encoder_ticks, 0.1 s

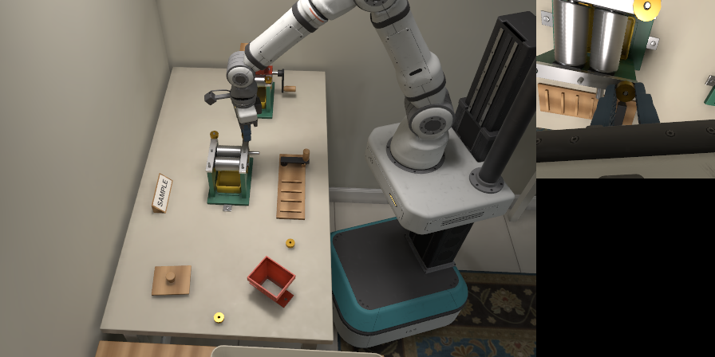R joints 18 24 111 -1 46 -16, 518 -162 148, -1 0 -100, -2 -100 0, 22. Torso joints 482. Base. Camera 711 799 1142, -16 -61 -77, -96 26 -1
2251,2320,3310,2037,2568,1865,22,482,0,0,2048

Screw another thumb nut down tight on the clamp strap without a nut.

2249,2322,3307,2035,2568,2197,1,482,0,0,2048
